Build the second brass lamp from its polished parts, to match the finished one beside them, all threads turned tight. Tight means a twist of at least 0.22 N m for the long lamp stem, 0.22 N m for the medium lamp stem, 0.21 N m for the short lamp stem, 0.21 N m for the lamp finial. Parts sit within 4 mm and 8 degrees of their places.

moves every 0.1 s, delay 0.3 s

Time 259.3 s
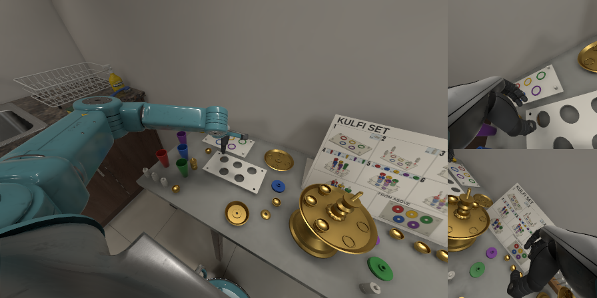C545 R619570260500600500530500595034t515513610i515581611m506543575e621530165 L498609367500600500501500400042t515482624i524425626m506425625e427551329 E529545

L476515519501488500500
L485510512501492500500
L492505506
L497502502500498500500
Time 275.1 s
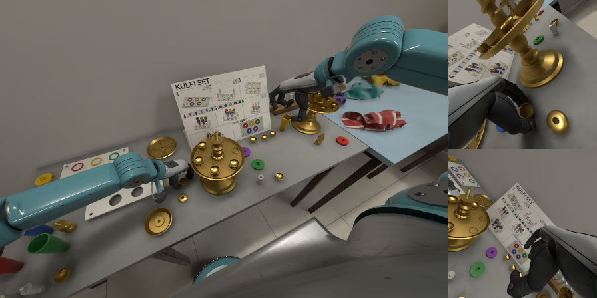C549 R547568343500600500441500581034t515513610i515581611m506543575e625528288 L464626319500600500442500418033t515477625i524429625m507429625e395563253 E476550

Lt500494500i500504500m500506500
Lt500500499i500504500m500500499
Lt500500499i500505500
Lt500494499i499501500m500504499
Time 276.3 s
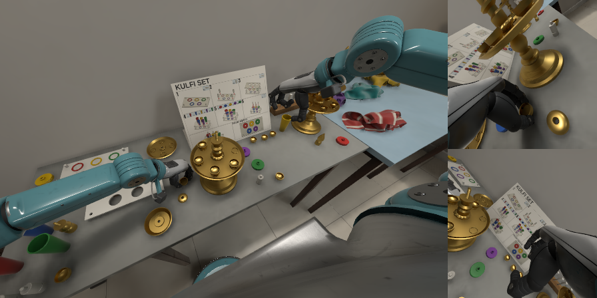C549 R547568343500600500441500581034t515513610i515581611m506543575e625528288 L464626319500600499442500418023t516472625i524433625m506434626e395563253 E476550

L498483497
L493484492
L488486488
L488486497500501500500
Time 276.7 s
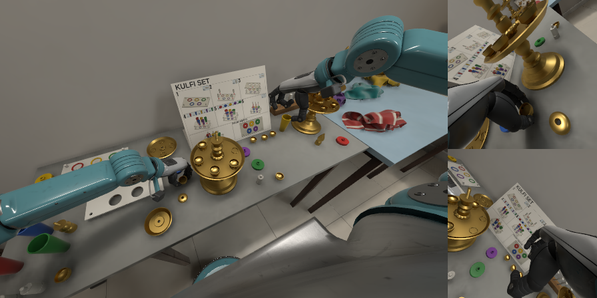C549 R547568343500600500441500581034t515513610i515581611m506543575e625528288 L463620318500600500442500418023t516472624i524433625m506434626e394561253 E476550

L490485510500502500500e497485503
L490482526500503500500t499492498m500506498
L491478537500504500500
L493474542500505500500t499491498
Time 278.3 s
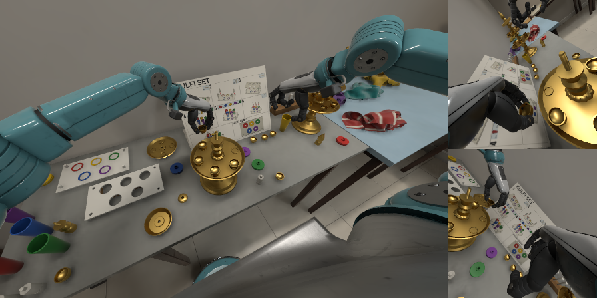C549 R547568343500600500441500581034t515513610i515581611m506543575e625528288 L488585348500600499425499434023t515472624i524434625m506435625e425540277 E476550

L512506487e498499499
hold
L501501498
hold
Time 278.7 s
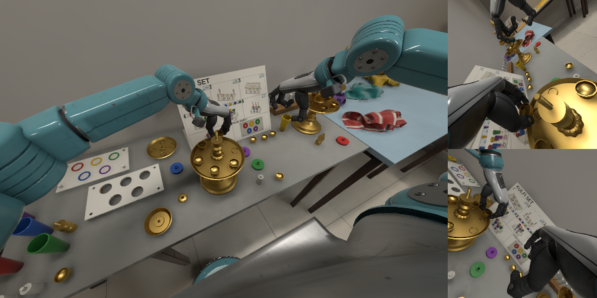C549 R547568343500600500441500581034t515513610i515581611m506543575e625528288 L499588342499600499424499435023t515472624i524434625m506435625e428540278 E476550

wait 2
L499503500
L499506501t500489498
L500508501
L500509500
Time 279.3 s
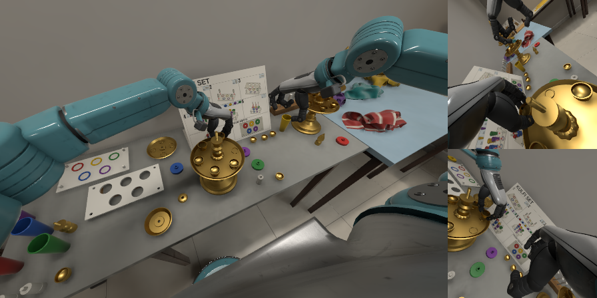C549 R547568343500600500441500581034t515513610i515581611m506543575e625528288 L499588342500600499424499435023t515472624i524434625m506435625e427541278 E476550

L500508499
L500506500
hold
hold
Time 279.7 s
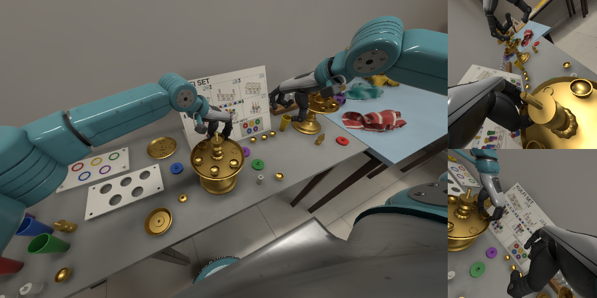C549 R547568343500600500441500581034t515513610i515581611m506543575e625528288 L498591342500600499424499436023t515473625i524434625m506435625e427543278 E476550

Lt499490497i500503499
Rt500498503i500503505m500500504
Rt501492509i502511511m499505522 Lm500505498
Rt500484512i503519512m498528543
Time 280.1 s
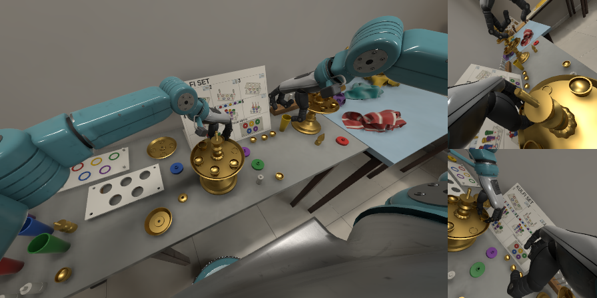C549 R547568343500600500441500581034t515513610i515581611m506543575e625528288 L499592342500600500424499436023t515473625i524434625m506436625e428543278 E476550

Rt500480509i505519507m498552543
Rt499484504i506509503m499554526
Rt501492501i506503501m503537507
Rt500497500i503501500
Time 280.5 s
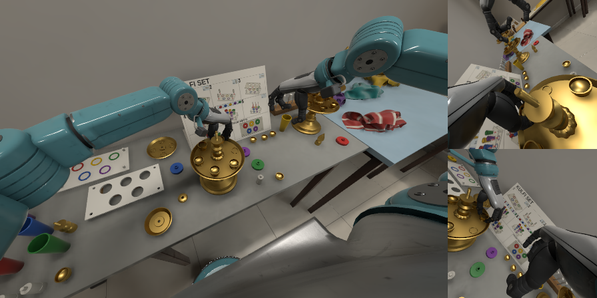C549 R547568343500600500441500581074t516497623i518601624m504569619e625528288 L499592342500600500424499436023t514473625i524434625m506435625e428543278 E476550

Rm502506499
Rt499504501i500498500m500498499 Lt501492499i499502500m500504499
Rt499510502i500491501m500491500 Lt500497500i500501500m500502500
Rt500514501i500487500m500488500 Lt500501500i500499500m500499500
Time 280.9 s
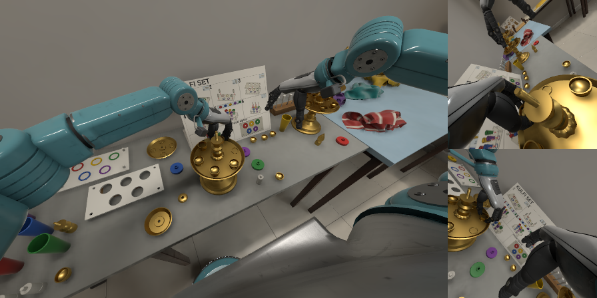C549 R547568343500600500441500581096t516488623i523604625m506605626e625528288 L499592342500600500424499436023t514473625i524434625m506435625e428543278 E476550

Ri501488500m500488500 Lm500498500
Ri501489500m500488500 L500501500t500501499i500498500m500497500
Ri500488500m500488500 Lt500502499i500497500m500497500
Rt499502498i500488500m500488500 Lt500506500i500494500m500493501
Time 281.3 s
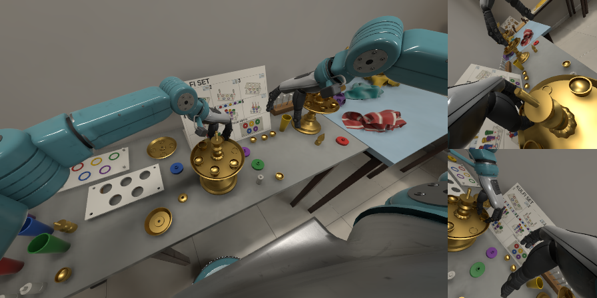C549 R547568343500600500441500581076t515501626i524591625m506594625e625528288 L498592342500600499424499436026t514475625i524434625m506435624e428543278 E476550

Rt499508499i500495500m500490500 Lt501507500i500493500m500488501
Rt500511500i500496500m500495500 Lt501505500m500487501
Rt500506500i500499500m500499500 Lt501502500m500488502
Rt500504500i500495499m500497499 Lm500492502
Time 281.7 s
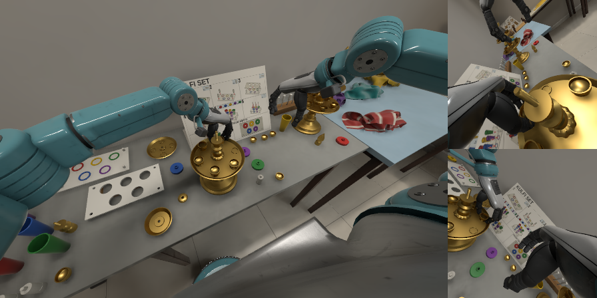C549 R547568343500600500441500581059t515505624i524578625m506580625e625528288 L498592342500600499424499435033t514479624i524429625m506433624e427543278 E476550

Rt500501500i500499500m500499500 Lm500498501
Rt500505500 Lm500504500
Rt500507500i500498500m500497500
R500501501500499500500t500502500i500501500m501500500 L500499500m500504499
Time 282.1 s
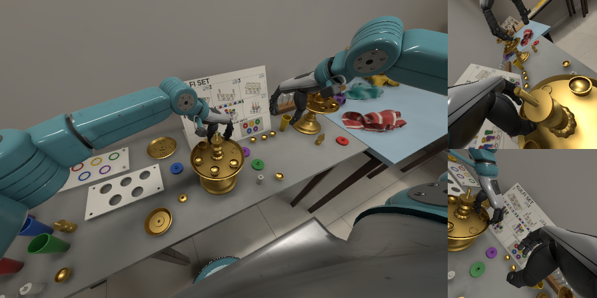C549 R547568343500600500441500581047t515513624i524575625m506576625e625528288 L498593342500600499424499435045t515482624i524425625m506419626e427543278 E476550

R499505503500496500500t500501500i500501500m500501500 L500494500
R497510507500491500500 L499487500
R495520514500482500500 L496479499
R494529521500474500500 L491475499500498500500
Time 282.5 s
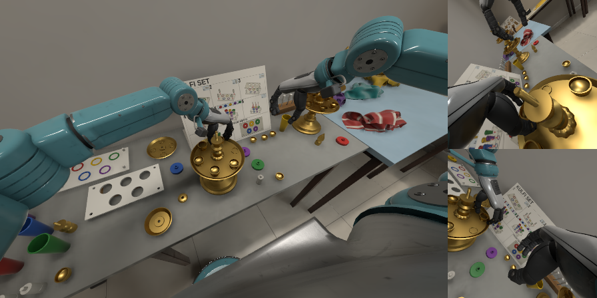C549 R547569344500600500439500579043t515518624i524576625m507575625e625529289 L498592342500600499424499435043t515482624i524425625m506424625e428543278 E476550

R493535525500469500500 L478479498500494500500
R492539527500466500500 L465485496500491500500e469487489
R491542527501465500500 L455488494500489500500e463488484
R490543527501465499500 L450489492500487500500e461491480
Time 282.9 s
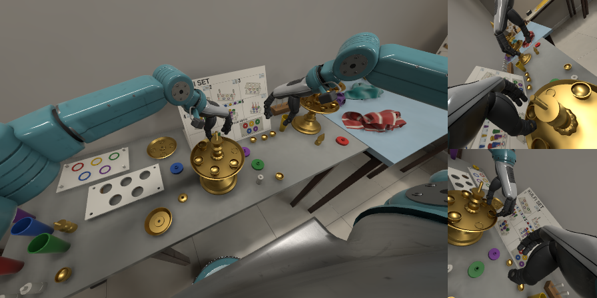C549 R545578351500600499419500559043t515518624i524576625m506576625e621542296 L496583341500600500425500434042t515482624i524425625m506424625e423538277 E476550

R491544527501465499500 L449490490500487500500e461492477
R491545527501466499500 L450491487500487500500
R492544527502468500500 L451492484499487500500
R493539524502471500500 L452491481499487500500
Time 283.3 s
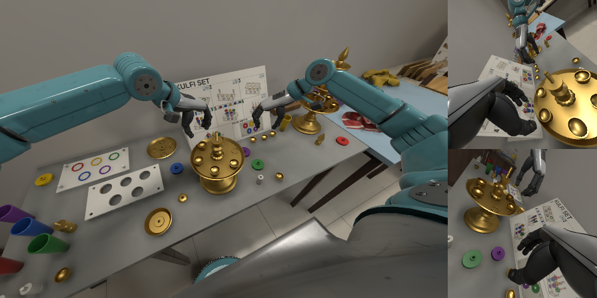C549 R541596362500600499401500511043t515518624i524576625m506576625e604563309 L476578338500600500438500422042t515482624i524425625m506424625e406534268 E476550

R495529517501478499500 L453492478499487500500
R497518511501487498500 L454493476500487500500e470493465
R500508505501494499500 L455494474500487500500
R501502502501498499500 L456494473499487500500
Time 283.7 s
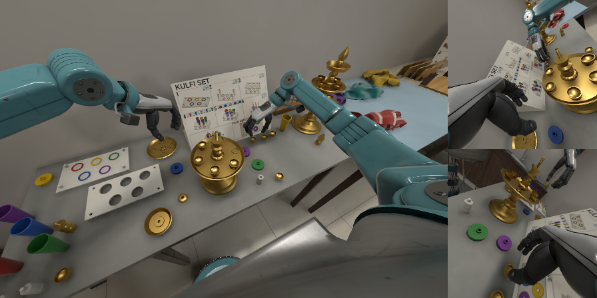C550 R537615373499600499407498463043t515518624i524576625m506576625e582567320 L452574330500600500457500410042t515482624i524425625m506424625e391532255 E476550

R501500501 L456494473499487500500
L456494473499487500500
L457495472500487500500e483496457
L458495470500487501500e486498457
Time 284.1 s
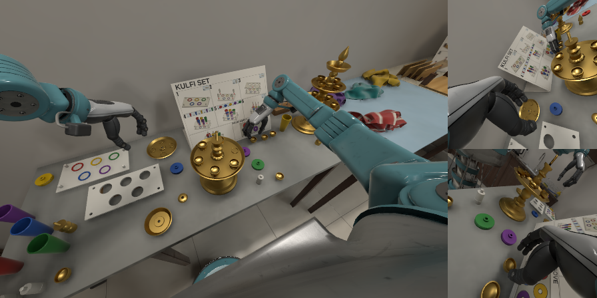C549 R537617374500600500409500458043t515518624i524576625m506576625e578566322 L435571320500600500473501404042t515482624i524425625m506424625e380530238 E476550

L459495468499488501500e488501455
L460496467499488500500e491502454
L462497465499489500500
L464498462499490500500
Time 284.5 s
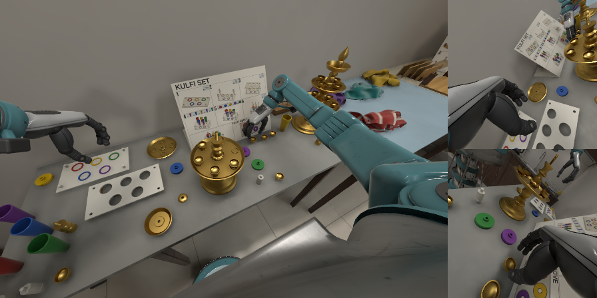C549 R537617374500600500409500458043t515518624i524576625m506576625e578566322 L417569307500600501492501400042t515482624i524425625m506424625e374530219 E476550

L466498460500490500500
L468499459500491500500
L472500461499492500500
L476500465499493500500
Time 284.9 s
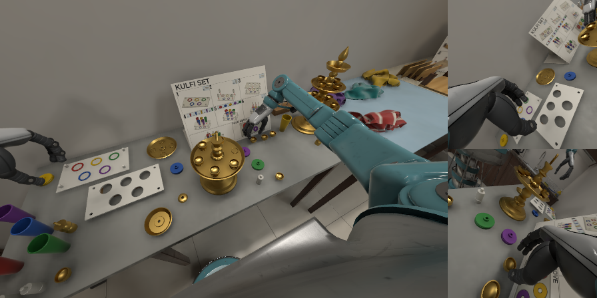C549 R537617374500600500409500458043t515518624i524576625m506576625e578566321 L399568289500600501510501401042t515482624i524425625m506424625e373532198 E476550

L483500475499495501500
L490500485499497500500
L495500493
L498500498500499500500
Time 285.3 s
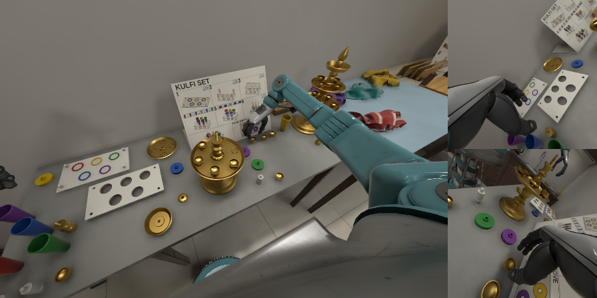C549 R537617374500600500409500458043t515518624i524576625m506576625e578566322 L388568274500600501520501402042t515482624i524425625m506424625e376535181 E476550

hold
hold
hold
R500504500
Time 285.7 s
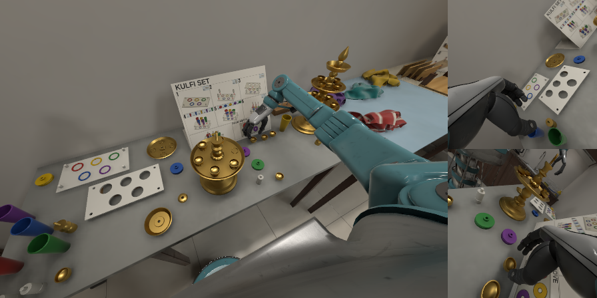C549 R537617374500600500409500458043t515518624i524576625m506576625e578566321 L387568272500600500522500402042t515482624i524425625m506424625e377535179 E476550

R500509500
R501516500
R501519500
R500516500
R500511500
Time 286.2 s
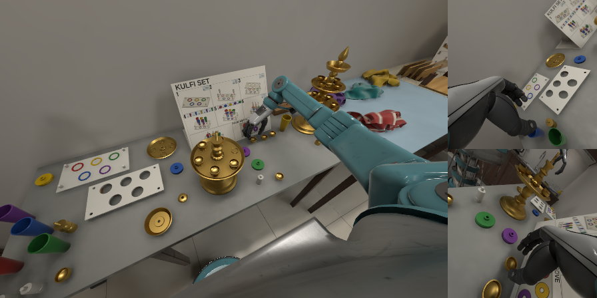C549 R537620374500600500409500458043t515518624i524576625m506576625e577567321 L387568272500600500522500402042t515482624i524425625m506424625e377535179 E476550

R500506500
hold
hold
hold
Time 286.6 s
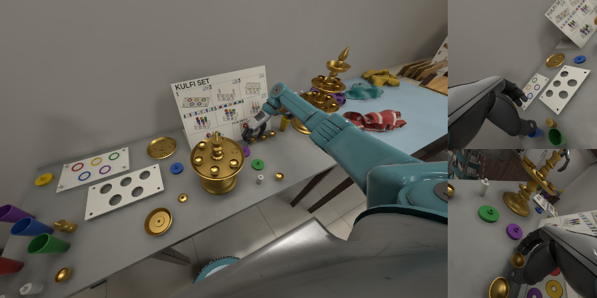C549 R537626374500600500409500458043t515518624i524576625m506576625e575569321 L387568272500600500522500402042t515482624i524425625m506424625e377535179 E476550

Rt500505500i500495500m500495500
hold
Rt500505500i500495500m500495500
Rt500504500i500495500m500495500
Rt500504500i500495500m500495500
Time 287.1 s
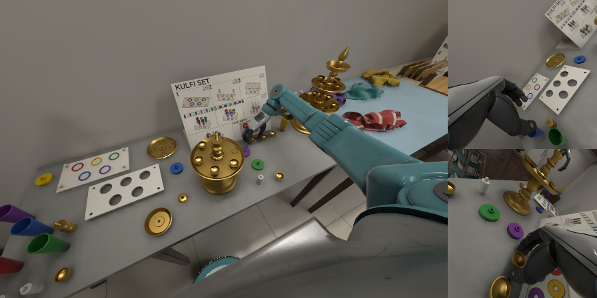C549 R537626374500600500409500458036t515521624i524572625m506573625e575569321 L387568272500600500522500402042t515482624i524425625m506424625e377535179 E476550

Rt500504500i500495500m500495500
Rt500504500i500495500m500495500
Rt500501500i500499500m501500500
Rt500504499i499498499m500499499
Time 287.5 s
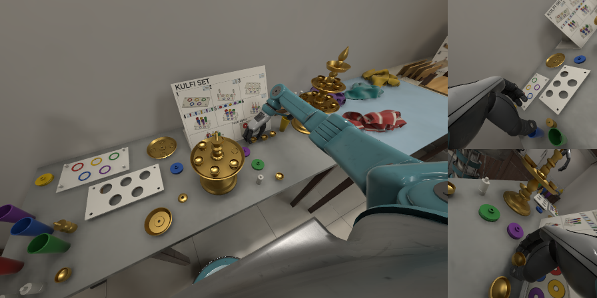C549 R537626374500600500409500458026t515525625i524566626m506567625e575569321 L387568272500600500522500402042t515482624i524425625m506424625e377535179 E476550

Rt500509498i499497499m500497499
Rt501511497i499495499m499495498
hold
Rt501511497i499494498m500494498
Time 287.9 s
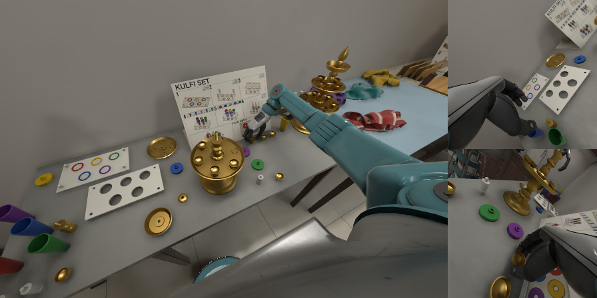C549 R537626374500600500409500458025t515526624i524566625m506566625e575569321 L387568272500600500522500402042t515482624i524425625m506424625e377535179 E476550

hold
R500498500t501510498
R500494500
R500488500
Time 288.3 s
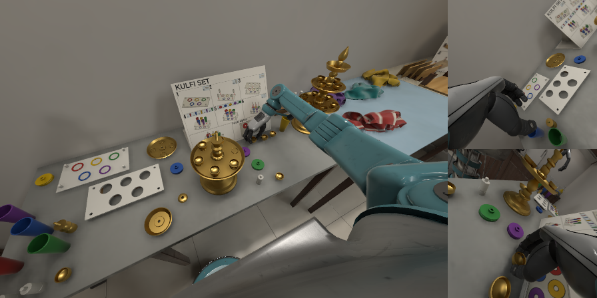C549 R537626374500600500409500458024t515527624i524565625m506566625e575569321 L387568272500600500522500402042t515482624i524425625m506424625e377535179 E476550

R500482500
R499479499500505500500
R498478496500513500500
R496481493500520500500
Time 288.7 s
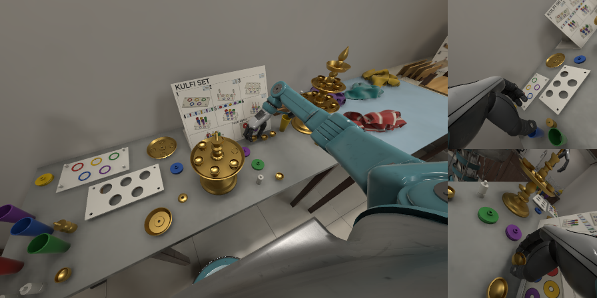C549 R537621374500600500409500458024t515527624i524565625m506565625e577567321 L387568272500600500522500402042t515482624i524425625m506424625e377535179 E476550

R495485491500524501500e534503483
R494490490500528501500
R494492490500531500500
R494492489500532501500
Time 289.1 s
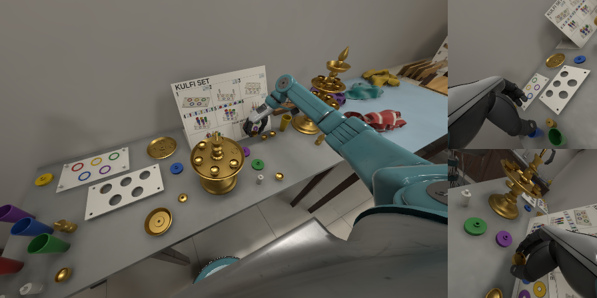C549 R535613371500600500401501489024t515527624i524565625m506565625e589568316 L387568272500600500522500402042t515482624i524425625m506424625e377535179 E476550

R493492488500532501500
R492494487499533501500
R492495487499533501500
R492496487500532501500
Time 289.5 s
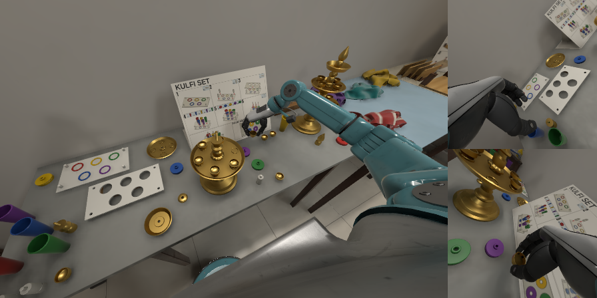C549 R533610367501600501405501530024t515527624i524565625m506565625e602568308 L387568272500600500522500402042t515482624i524425625m506424625e377535179 E476550

R492497486500532501500
R492498486499533501500
R491499486499533500500
R491499486500531500500
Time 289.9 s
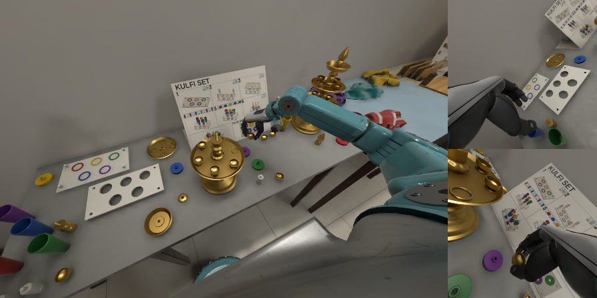C549 R530608361500600500429500571024t515527624i524565625m506565625e606567304 L387568272500600500522500402042t515482624i524425625m506424625e377535179 E476550

R492500486500529500500
R494500489500524500500
R495500493500516500500
R497500496500509500500
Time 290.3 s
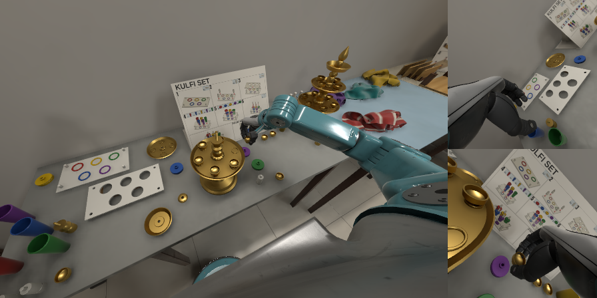C549 R526608355500600500468500595024t515527624i524565625m506565625e601574304 L387568272500600500522500402042t515482624i524425625m506424625e377535179 E476550

hold
hold
Rt501511497i500495499
hold
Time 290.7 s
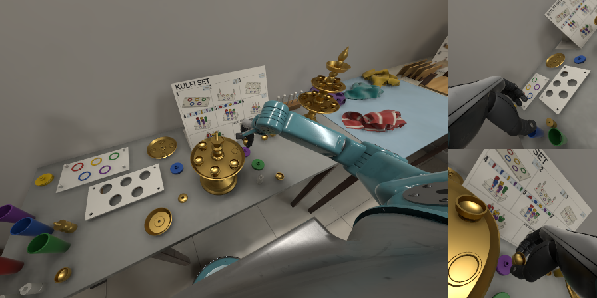C549 R525608353500600500484500599024t515527624i524565625m506565625e597578305 L387568272500600500522500402042t515482624i524425625m506424625e377535179 E476550

R500498500 L500499500
R500494500e497498498 L500494499e500494499
R500487500e496494495 L500487499e501486499
R500481499e495488494 L500481499e501480499
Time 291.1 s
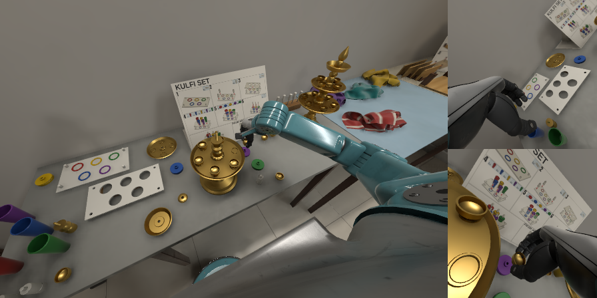C550 R525607353500600500484500599024t515527624i524565625m507566625e596578305 L387568272500600500522500402042t515482624i524425625m506424625e377535179 E476550

R500476499e495485495 L500476500e501478500
R500472500e494484496 L500472500e500478501
R500476501e495484496 L500475500e500480501
R500479500e497483496 L501480500e501482500
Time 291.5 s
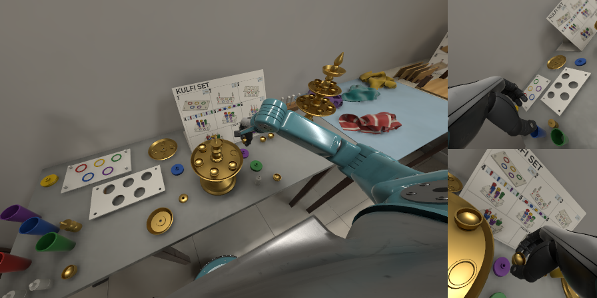C549 R524607355500600500484500599024t515527624i524565625m507566625e593580306 L386567275500600500522500402042t515482624i524425625m506424625e376535181 E476550

R500481500e497483495 L501482500e501482499
R500479500e497482495 L500479500e501480500
R500479500e497481496 L499478500e501479500
R500479500e497482496 L499479500e501480500
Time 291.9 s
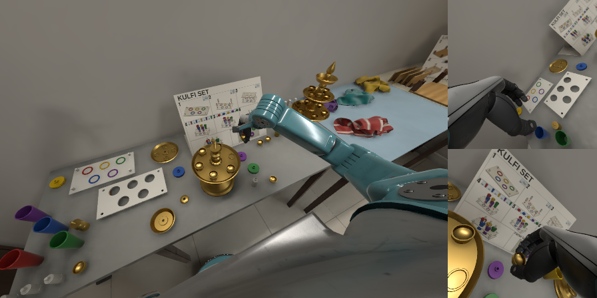C549 R522606358500600500484500599024t515527624i524565625m507566625e590583307 L385566277500600500522500402042t515482624i524425625m506424625e375536184 E476550

R500480500e497483496 L500480500e501481500
R500480500e497483496 L500480501e500482501
R500480500e496483496 L500479501e500482501
R500479500e496483496 L500480500e501482500
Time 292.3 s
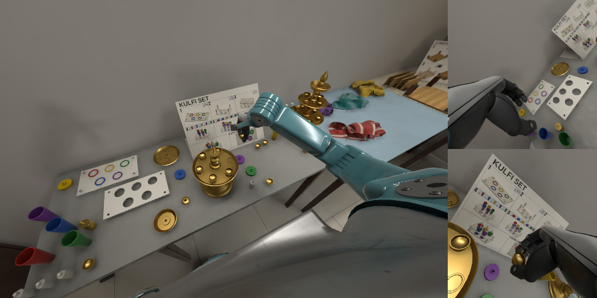C549 R521606361500600500484500599024t515527624i524565625m507566625e588585307 L384566280500600500522500402042t515482624i524425625m506424625e374537187 E476550

R500480500e496483496 L500480500e501482500
R500482500e496484496 L500482500e500483500
R500486500e496486494 L500486501e501484500
R500492500e496493494 L500492501e501490500
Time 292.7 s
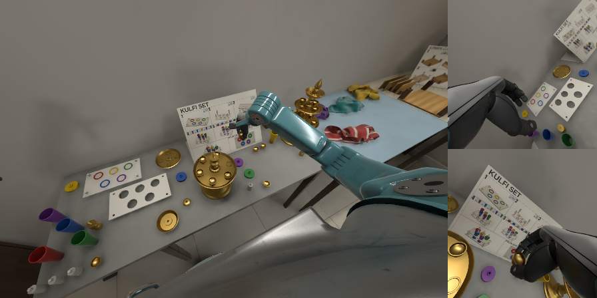C549 R521606362500600500484500599024t515527624i524565625m507566625e586585307 L383566281500600500522500402042t515482624i524425625m506424625e373537189 E476550

Re496499497 L500498500e500497500
hold
hold
hold
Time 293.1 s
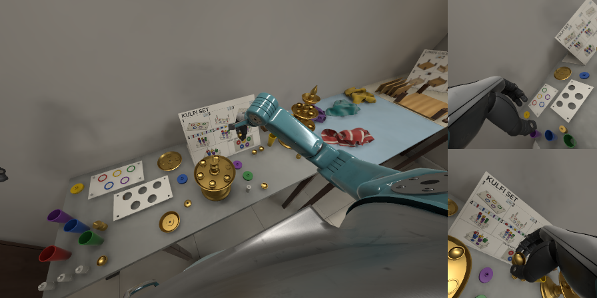C549 R520608363500600500484500599024t515527624i524565625m507566625e584588306 L383569283500600500522500402042t515482624i524425625m506424625e373539190 E476550

R500499500
R499501499
R497504495
R493509489
R488516481
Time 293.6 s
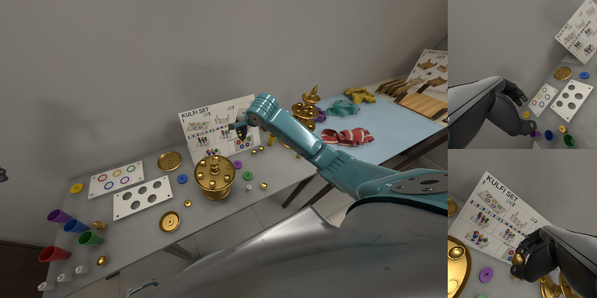C549 R520608363500600500484500599024t515527624i524565625m507566625e584588306 L383568282500600500522500402042t515482624i524425625m506424625e373539190 E476550

R484522475
R481526470500499499500
R481528469
R483527472
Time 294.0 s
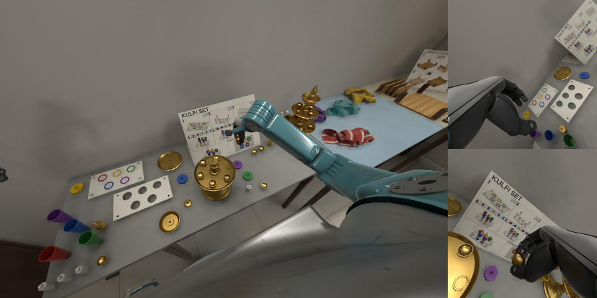C549 R515615356500600500484500599024t515527624i524565625m507566625e582592302 L383568282500600500522500402042t515482624i524425625m506424625e373539189 E476550

R487521478
R491514486
R495509492
hold
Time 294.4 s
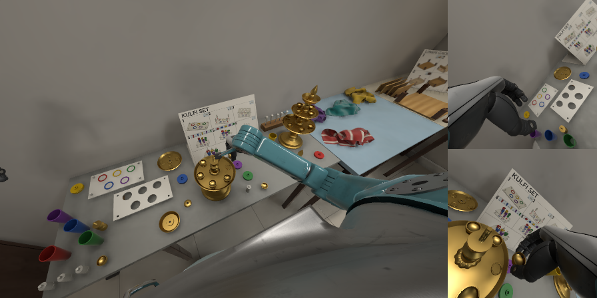C549 R509625345501600500483500599024t515527624i524565625m507566625e579598295 L383568282500600500522500402042t515482624i524425625m506424625e373539190 E476550

hold
hold
hold
hold
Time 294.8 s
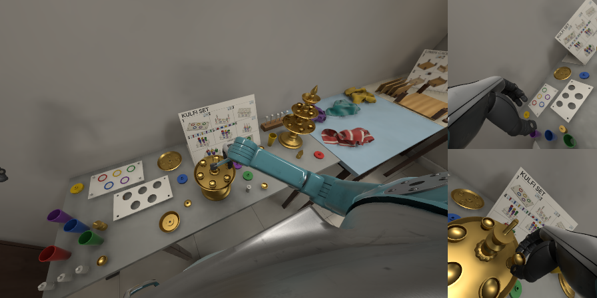C549 R507628342501600500483500599024t515527624i524565625m507566625e578599294 L383568282500600500522500402042t515482624i524425625m506424625e373539190 E476550

R500503500
R500506501t502511498
R500508500
R500509500
R500508500
R500505500
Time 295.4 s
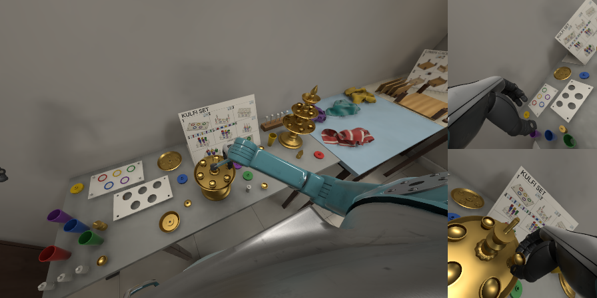C549 R507630342501600500483500599024t516527624i524565625m507566625e578599293 L383568282500600500522500402042t515482624i524425625m506424625e373539189 E476550

R500503500
R500501500
hold
hold
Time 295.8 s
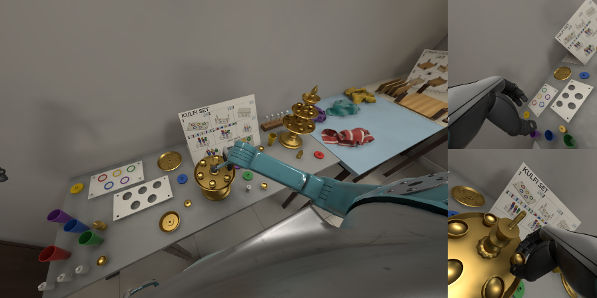C549 R507633342501600500483500599024t516527624i524565625m507565625e579600292 L383568282500600500522500402042t515482624i524425625m506424625e373539189 E476550

Rt500505499i499497500m500497499
Rt500501500i500500501m500499500
Rt500499500i500501500m500501500
Rt500499500i500502499m500502500
Rt500498500i500502499m500502500
Rt500497500i500503500m500503500
Rt500493500i500507500m500507500
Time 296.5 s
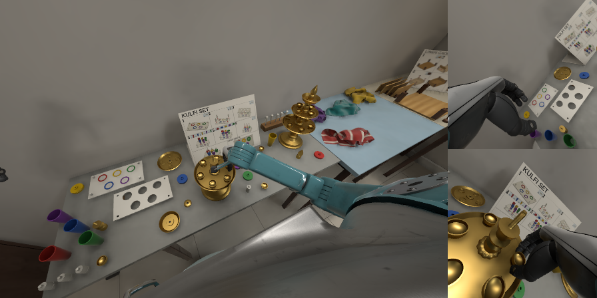C549 R507633342501600500483500599027t516525625i524567625m507567625e579600292 L383568282500600500522500402042t515482624i524425625m506424625e373539189 E476550

Ri500507500m500507500
Rt499496500m500506500
Rm500505500
Rm499505500
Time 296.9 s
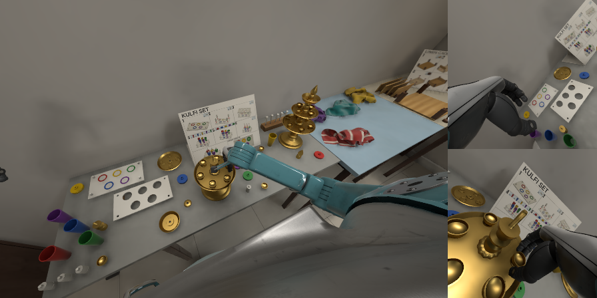C549 R507633342501600500483500599038t516520625i524573625m507572625e579600292 L383568282500600500522500402042t515482624i524425625m506424625e373539190 E476550

Rm499504501
R500497501m499504501
R501492501
R501484501m500503501
R502474501500499500500m500499500
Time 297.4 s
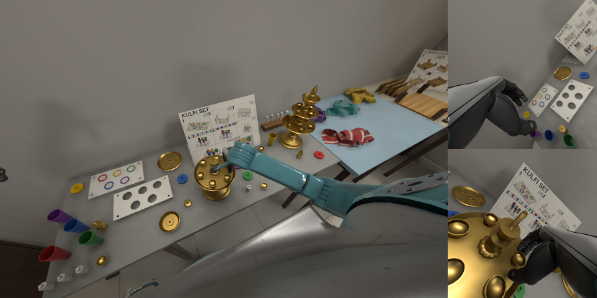C549 R507632342501600500483500599043t515518625i524575625m506576625e579600293 L383568282500600500522500402042t515482624i524425625m506424625e373539190 E476550

R507467502499497500500m501497500e506489513
R514463505499494500500e515483516
R521460507500491500500e521480515
R524458508500489500500
